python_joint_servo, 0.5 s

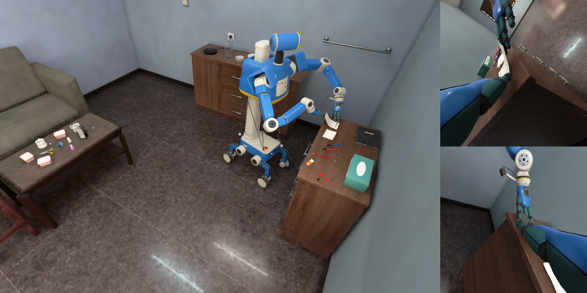R joints 36 30 -47 122 40 -77 20, 439 40 293, 0 4 -100, 59 81 4, 30, tips 55 104 74, 27 144 96, 5 154 102. L joints 35 79 -53 107 95 -31 -47, 541 271 259, 26 3 -96, -40 91 -8, 31, tips 55 -104 75, 27 -145 96, 4 -154 101. Torso joints 507. Base. Camera 998 -1588 1427, -52 52 -68, 71 71 1
right.servo_j([0.629, 0.529, -0.822, 2.134, 0.699, -1.336, 0.351])
right.gripper.move(0.030)
right.move_thumb(0.055, 0.104, 0.074)
right.move_index(0.027, 0.144, 0.096)
right.move_middle(0.005, 0.154, 0.102)
left.servo_j([0.608, 1.371, -0.933, 1.863, 1.665, -0.541, -0.817])
left.gripper.move(0.031)
left.move_thumb(0.055, -0.104, 0.075)
left.move_index(0.027, -0.145, 0.096)
left.move_middle(0.004, -0.154, 0.101)
torso.move(0.507)
base.move(0.000, 0.000, 0.000)

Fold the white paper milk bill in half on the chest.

right.servo_j([0.916, 0.480, -0.755, 1.712, 1.186, -1.432, -0.059])
right.gripper.move(0.029)
right.move_index(0.027, 0.143, 0.096)
right.move_middle(0.005, 0.154, 0.101)
left.servo_j([0.620, 1.367, -0.947, 1.861, 1.634, -0.559, -0.796])
left.gripper.move(0.027)
left.move_thumb(0.056, -0.104, 0.075)
left.move_index(0.030, -0.137, 0.104)
left.move_middle(0.004, -0.152, 0.103)
